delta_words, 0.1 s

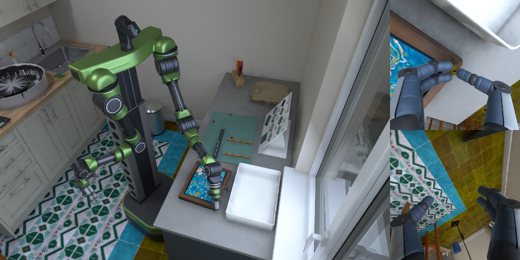R -664 1367 947, 17 94 -29, 75 -32 -58, 84, tips 0 -51 146, 12 50 147, -12 50 147. L 66 1392 899, 0 100 0, 13 0 -99, 6, tips 0 11 128, 12 -12 131, -12 -12 131. Base. Camera 1443, -2 67 74, 100 3 0

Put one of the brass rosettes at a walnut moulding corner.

R right 0 open 1t500500500i500500500m500500500 L right 1 down 13 tipaway 0 close 6t500496498i500502498m500502498 B500500500
